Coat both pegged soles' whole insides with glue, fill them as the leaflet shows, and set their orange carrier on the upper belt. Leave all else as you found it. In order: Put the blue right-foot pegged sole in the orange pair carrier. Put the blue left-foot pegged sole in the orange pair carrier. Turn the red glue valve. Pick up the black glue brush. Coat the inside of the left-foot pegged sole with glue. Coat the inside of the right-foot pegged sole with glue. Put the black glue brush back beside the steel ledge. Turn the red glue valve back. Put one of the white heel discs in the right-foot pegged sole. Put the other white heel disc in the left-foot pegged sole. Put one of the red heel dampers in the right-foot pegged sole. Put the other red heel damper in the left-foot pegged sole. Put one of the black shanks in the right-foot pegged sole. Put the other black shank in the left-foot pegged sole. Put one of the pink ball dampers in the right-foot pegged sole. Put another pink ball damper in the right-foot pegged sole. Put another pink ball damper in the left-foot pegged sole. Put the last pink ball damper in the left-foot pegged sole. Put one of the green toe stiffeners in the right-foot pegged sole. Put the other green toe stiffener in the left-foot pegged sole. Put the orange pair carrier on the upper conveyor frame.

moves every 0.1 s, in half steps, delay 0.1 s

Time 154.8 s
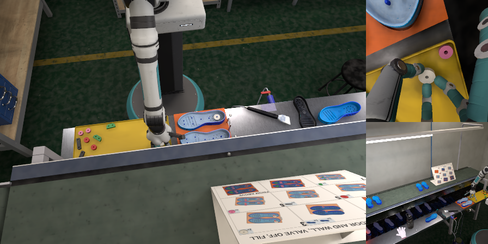C564 R478750349500600500406500465026t500479646i606466635m512517646r487517646l394466635e475597401

R570428511i495502504l505502504
R600460513i497501502l506502504
R616488517
R622496514
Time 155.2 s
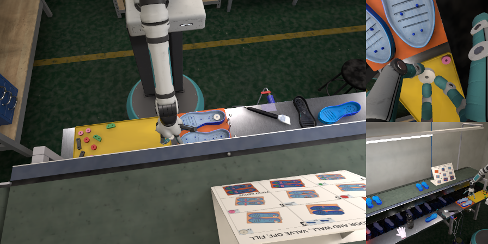C564 R495738351500600499406499465026t500479646i601468639m512517646r487517646l401468640e486591408

R621498517i499500501
R621498517
R620500515
R618502516t500504498i502499499
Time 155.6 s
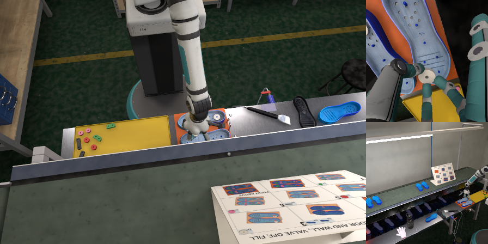C564 R522738354499600499406499465026t500479646i600468640m512517646r487517646l402468641e500593410

R602510514
R575520511i504499497
R543520508
R515510504
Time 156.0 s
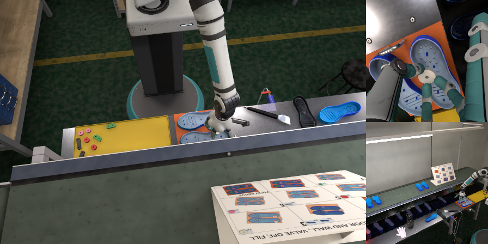C564 R541741357499600500406499465026t500480646i601467639m512517646r487517646l402468641e508598411

R501500502
hold
hold
hold
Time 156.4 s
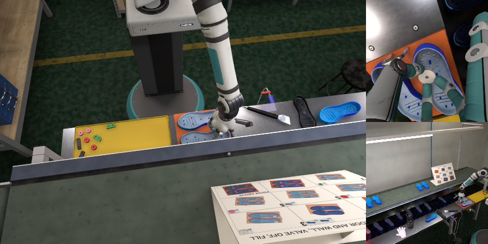C564 R543742357500600500406500465026t500480646i602467638m512517646r487517646l402468641e510599411

R508510492
R513518485502502499500
R510520489
R502514495
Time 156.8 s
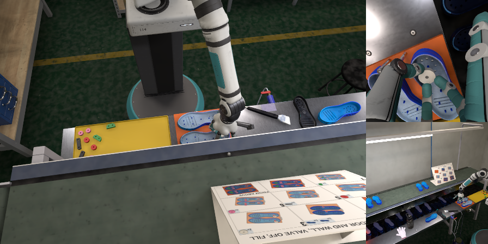C564 R545745355500600501406500466026t500480646i602467638m512517646r487517646l402468641e511602410

R498510501
R496508502
R498510501
R498510501
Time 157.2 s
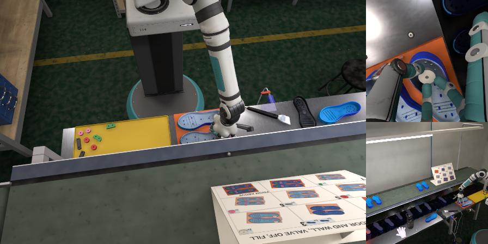C564 R545748355500600501406500466026t500480646i602467638m512517646r487517646l402468641e511605408

hold
R499500503
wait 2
R498500501t500503499i501499499m499498499r502498499
Rt500501500i501500500m500499500r501499500
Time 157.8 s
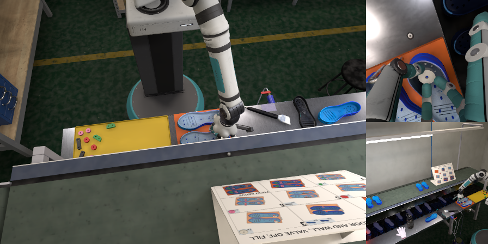C564 R545749355500600500406500466026t500480646i602467638m512517646r487517646l402468641e512606408

Rt500499500m501500500r500501500
Rm501501500
Rt500498500i500500501r499501500
Ri498500501m502502500
